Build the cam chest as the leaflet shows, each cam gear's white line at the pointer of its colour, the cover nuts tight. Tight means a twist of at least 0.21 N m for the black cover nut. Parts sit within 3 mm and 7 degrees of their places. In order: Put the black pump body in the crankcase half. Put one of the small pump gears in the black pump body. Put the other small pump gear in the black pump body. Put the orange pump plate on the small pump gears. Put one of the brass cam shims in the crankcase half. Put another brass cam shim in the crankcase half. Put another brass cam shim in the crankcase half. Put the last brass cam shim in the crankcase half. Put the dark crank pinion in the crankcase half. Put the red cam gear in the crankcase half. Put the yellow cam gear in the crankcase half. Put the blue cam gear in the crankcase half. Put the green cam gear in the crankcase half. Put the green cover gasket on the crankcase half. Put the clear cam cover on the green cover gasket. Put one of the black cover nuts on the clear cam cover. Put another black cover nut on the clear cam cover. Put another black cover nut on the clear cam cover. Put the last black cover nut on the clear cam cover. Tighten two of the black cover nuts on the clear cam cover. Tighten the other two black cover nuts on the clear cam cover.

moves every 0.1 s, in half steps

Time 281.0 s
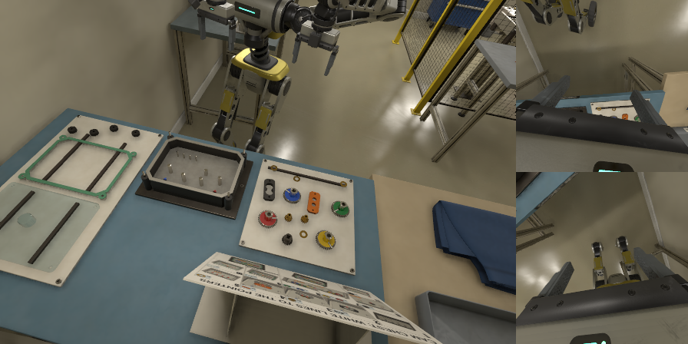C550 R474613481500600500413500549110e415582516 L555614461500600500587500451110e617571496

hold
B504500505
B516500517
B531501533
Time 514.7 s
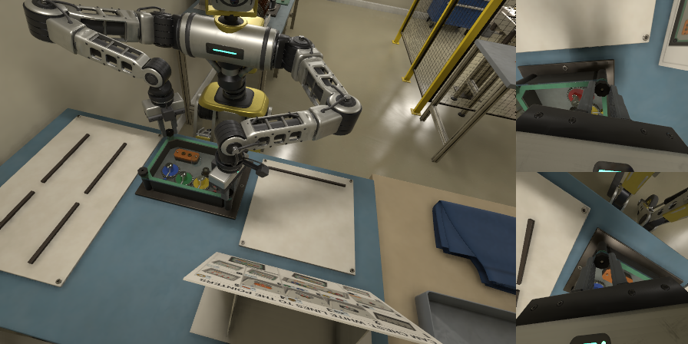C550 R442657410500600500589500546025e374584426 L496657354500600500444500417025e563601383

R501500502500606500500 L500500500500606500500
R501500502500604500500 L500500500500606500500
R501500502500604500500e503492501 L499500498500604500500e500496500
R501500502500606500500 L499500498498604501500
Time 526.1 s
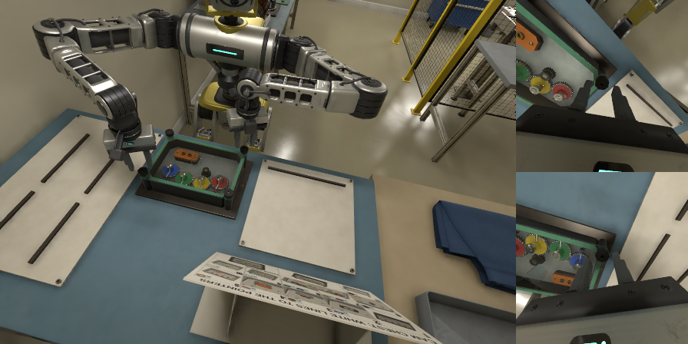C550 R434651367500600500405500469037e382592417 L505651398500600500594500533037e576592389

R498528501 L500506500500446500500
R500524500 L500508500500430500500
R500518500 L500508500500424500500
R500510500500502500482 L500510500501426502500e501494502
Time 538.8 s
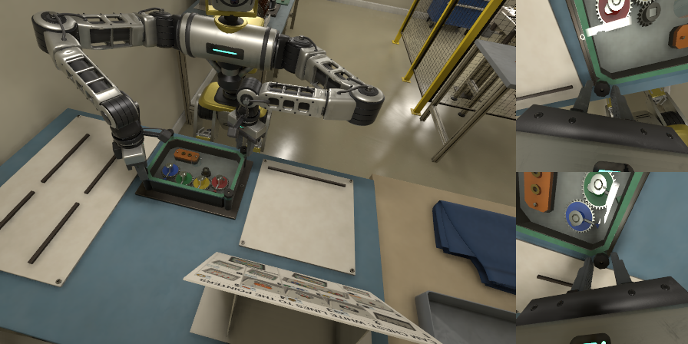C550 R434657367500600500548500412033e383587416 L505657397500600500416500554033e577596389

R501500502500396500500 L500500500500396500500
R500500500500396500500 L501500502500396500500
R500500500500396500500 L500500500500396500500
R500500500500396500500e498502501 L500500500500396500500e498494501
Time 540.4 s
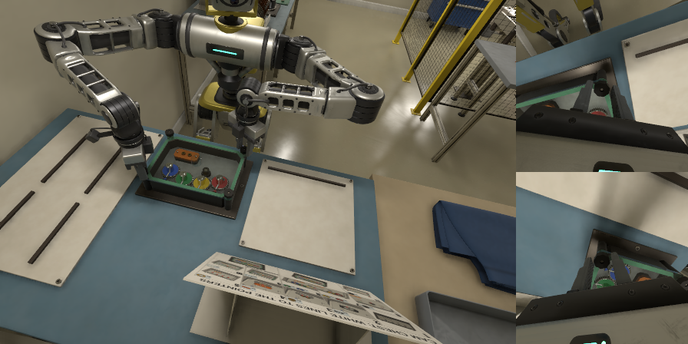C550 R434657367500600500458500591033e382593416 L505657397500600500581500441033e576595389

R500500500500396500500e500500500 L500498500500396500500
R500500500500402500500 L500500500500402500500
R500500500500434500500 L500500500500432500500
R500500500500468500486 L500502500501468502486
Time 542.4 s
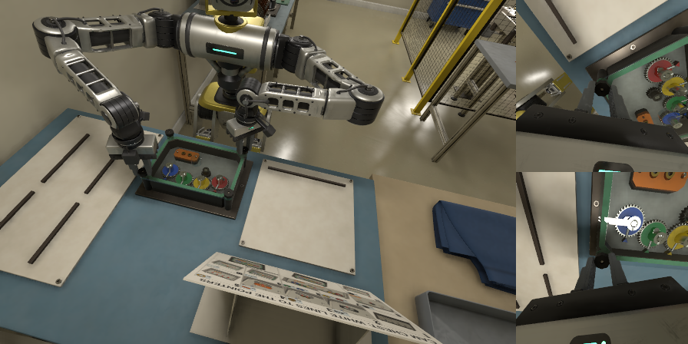C550 R434657367500600500600500503025e382590416 L505657398500600500414500449025e576596388

R500500500500604500500e501490502 L500500500500606500500
R500500500500604500500 L500500500498604501500e498496501
R500500500500604500500 L500498500500604500500
R502500499500606500500 L500498500500606500500
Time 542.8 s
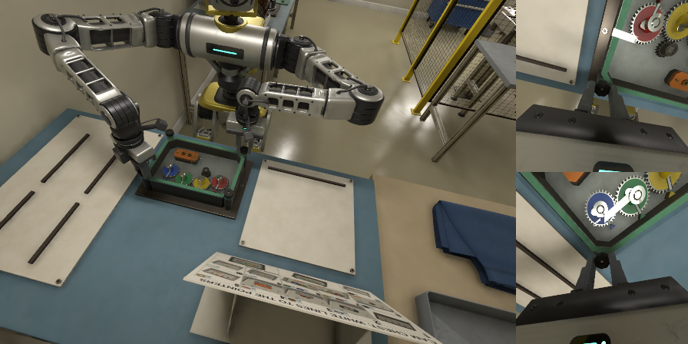C550 R434657367500600500580500440025e383588416 L505657398500600500401500514025e576596388

R502500499500606500500 L499498498500606500500
R502500499500604500500 L499498498500604500500e500496500
R500500500500604500500 L499498498500604500500
R502500499500604500500e503486501 L499498498500606500500
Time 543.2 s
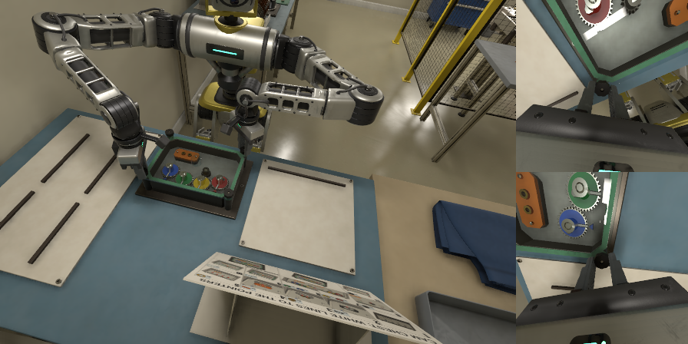C550 R434657367500600500515500401025e383588416 L505657398500600500439500580025e576596388

R502500499500606500500 L500498500501606502500
R502500499500598500500 L500498500501598502500
R502500499500562500500 L500498500500562500500
hold
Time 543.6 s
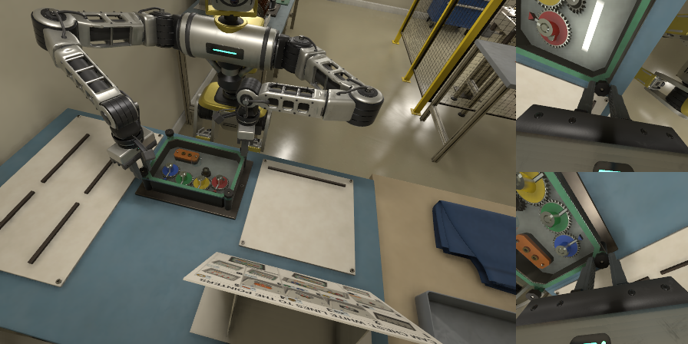C550 R434657367500600500451500413025e384586416 L505657398500600500502500600025e576597388

L498498501500504500500
R502500499500500500500
hold
R502500499500498500514 L500498500500498500514
R502500499500494500508 L500498500500496500508
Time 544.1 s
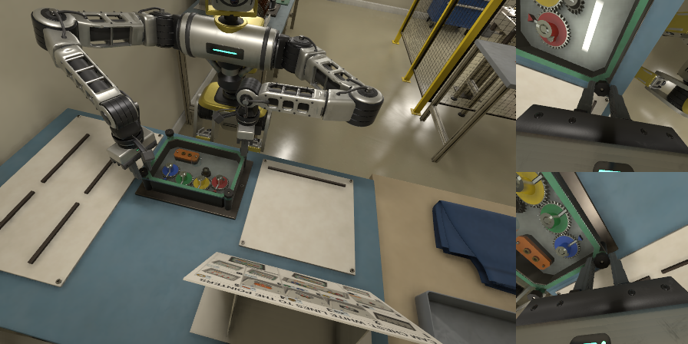C550 R434657367500600500451500413039e384585416 L505657398500600500502500600039e576597388

R500500500500486500500 L500500500500486500500
R498500501500452500500 L500502500500452500500
R498500501500416500500 L500502500500416500500e500494500
R500500500498400501500 L500500500500400500500
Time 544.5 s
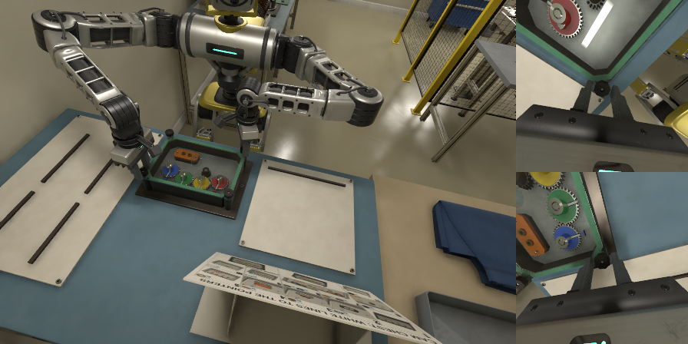C550 R434657367500600500483500402033e383587416 L505657397500600500468500595033e576597388

R500500500498396501500 L500500500500396500500
R500502500500396500500 L500500500500396500500
R500500500500396500500e500502500 L500500500500396500500e500496500
R500500500500396500500 L500500500500396500500
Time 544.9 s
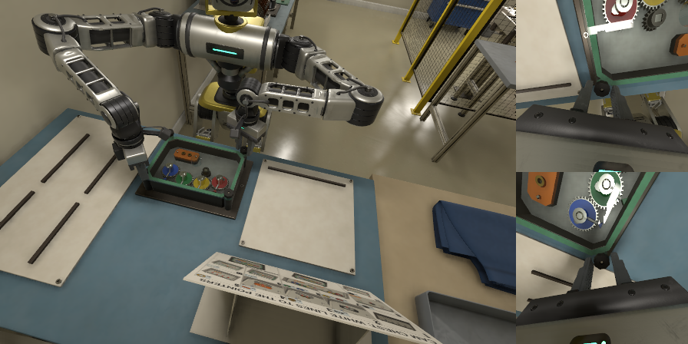C550 R434657367500600500556500417033e383588417 L505657397500600500411500546033e576596388

R500500500500396500500 L500500500500396500500
R500500500500396500500 L500500500500396500500
R500500500500396500500 L500500500500396500500e500498500
R500500500500396500500 L500500500500396500500
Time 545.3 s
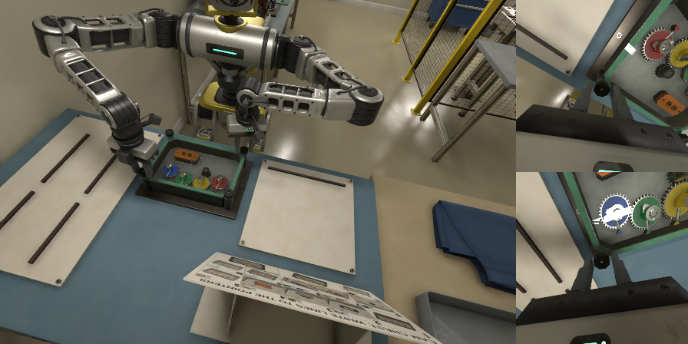C550 R434657367500600500595500470033e382590416 L505657397500600500402500481033e576596388

R500500500500396500500 L500500500500396500500
R500500500500396500500 L500500500500396500500e498492501
R500500500500396500500e497500503 L500500500500396500500
R498500501500396500500 L500500500500396500500
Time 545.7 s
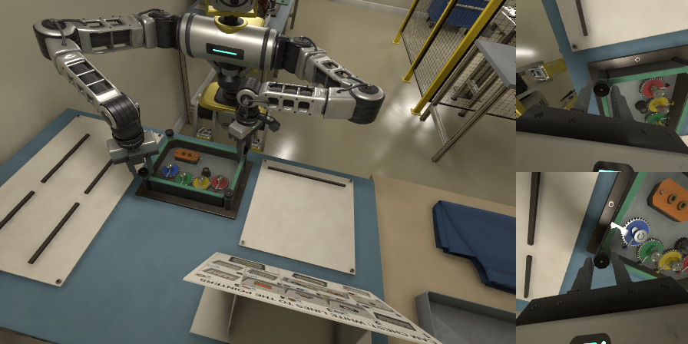C550 R434657367500600500585500553033e382591416 L505657397500600500451500413033e576595389

R500500500500396500500 L500500500500396500500
R500500500500396500500 L500500500500396500500
R500500500500396500500 L500500500500396500500
R500500500500396500500 L500500500500396500500
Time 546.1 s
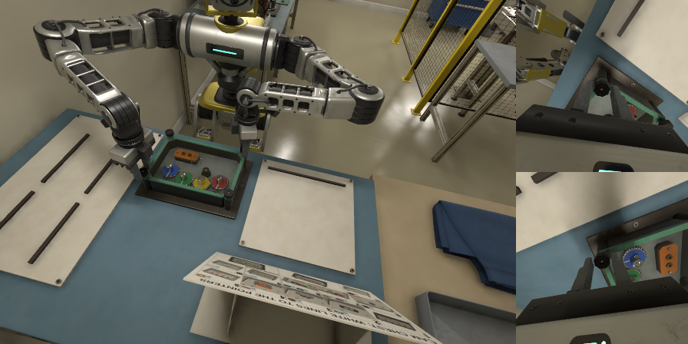C550 R434657367500600500523500597033e382592416 L505657397500600500526500403033e576596388

R500500500500396500500e500500500 L500500500500396500500e500494500
R500500500500396500500 L500500500501396502500
R500500500500396500500 L500500500501396502500
R500500500500396500500 L500500500500396500500
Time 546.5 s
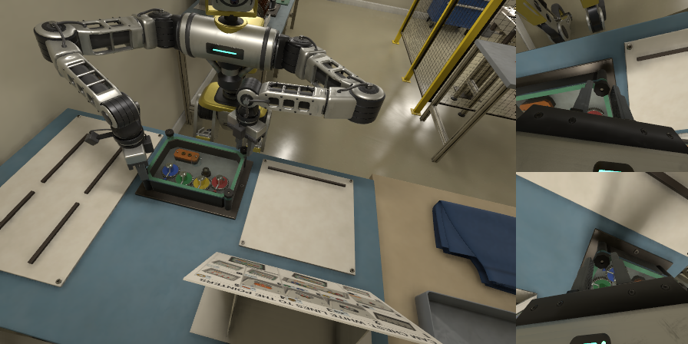C550 R434657367500600500449500586033e382593416 L505657397500600500586500449033e577595389

R500500500500402500500 L500500500500402500500e500494500
R500500500500432500500 L498500501500432500500
R500502500502468499486 L500500500500468500486
R500502500502496499500 L500500500500494500500
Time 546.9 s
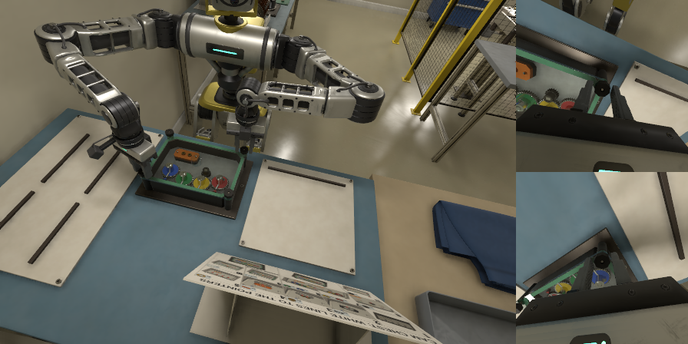C550 R434657367500600500414500550028e382594416 L505657397500600500600500497026e576595388

R500500500500514500500 L500500500500514500500
R500500500500550500500 L500500500500552500500
R500500500500584500500e502492499 L500500500500588500492
R500500500500600500492 L500500500500604500500
